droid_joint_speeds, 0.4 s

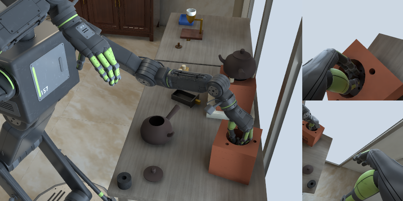R joints 140 34 -86 113 -75 96 -99, 353 -79 504, 0 0 -100, 100 0 0, 96, tips 15 -12 123, 21 106 124, 4 106 125, -13 107 122, -28 104 102. L joints 60 14 -26 50 27 -67 3, 708 216 134, 1 1 -100, -99 13 0, 6, tips 15 -36 125, 23 -55 125, 7 -58 126, -10 -43 56, -22 -42 51. Torso joints 461. Base. Camera 810 -683 984, -35 71 -62, 90 44 0

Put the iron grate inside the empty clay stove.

[0.00, 0.00, 0.00, 0.00, 0.00, 0.00, 0.00, 0.00, 0.000, 0.000, 0.000, 0.000, 0.000, 0.000, 0.000, 0.000, 0.000, 0.000, 0.000, 0.000, 0.000, 0.000, 0.000, -0.01, -0.01, 0.00, -0.02, 0.00, 0.02, 0.00, 1.00, 0.001, 0.019, 0.006, 0.000, 0.000, 0.000, 0.001, -0.020, 0.011, 0.000, 0.000, 0.000, 0.000, 0.000, 0.000, 0.000, 0.000, 0.000, 0.000]
